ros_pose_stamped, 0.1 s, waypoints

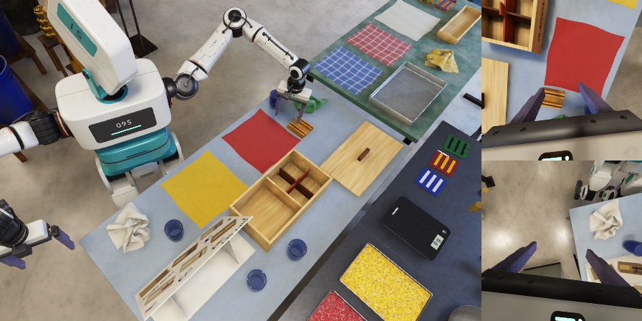R 419 -336 244, 0 0 -100, 0 100 0, 128. L 177 644 163, 0 -1 -100, -75 -66 0, 88. Base. Camera 899 41 1211, -48 25 -84, 42 91 4
right_pose: {position: {x: 0.4195, y: -0.3358, z: 0.2439}, orientation: {x: 0.000, y: -1.000, z: 0.000, w: 0.000}}
right_gripper: {position: 0.1280}
left_pose: {position: {x: 0.1770, y: 0.6442, z: 0.1631}, orientation: {x: 0.912, y: -0.410, z: 0.002, w: 0.002}}
left_gripper: {position: 0.0879}
base: {forward: 0.0000, left: 0.0000, turn_left: 0.000}

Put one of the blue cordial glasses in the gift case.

right_pose: {position: {x: 0.4195, y: -0.3357, z: 0.2442}, orientation: {x: 0.000, y: -1.000, z: 0.000, w: 0.000}}
left_pose: {position: {x: 0.1002, y: 0.6688, z: 0.1631}, orientation: {x: 0.931, y: -0.365, z: -0.001, w: 0.001}}
base: {forward: -0.0002, left: 0.0000, turn_left: 0.000}
